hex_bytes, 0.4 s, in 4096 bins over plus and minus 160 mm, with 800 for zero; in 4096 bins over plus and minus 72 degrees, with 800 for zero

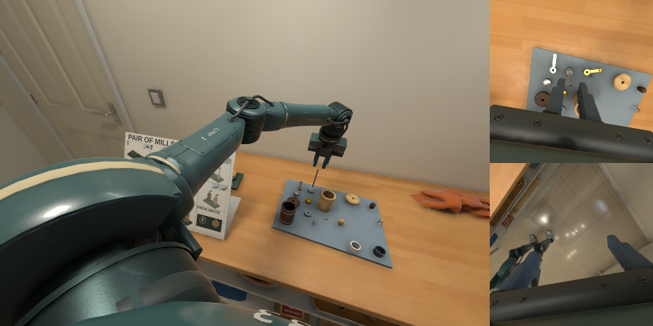R 636 187 -239, 0 100 0, 68 0 -73, 110. L 282 405 532, 6 98 16, 93 0 -38, 22. Base. Head 47 37. Camera 1441, 0 60 80, 100 0 0

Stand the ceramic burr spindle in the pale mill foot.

8008008008008008000007D07FF8A4800800800CDD800800800800800
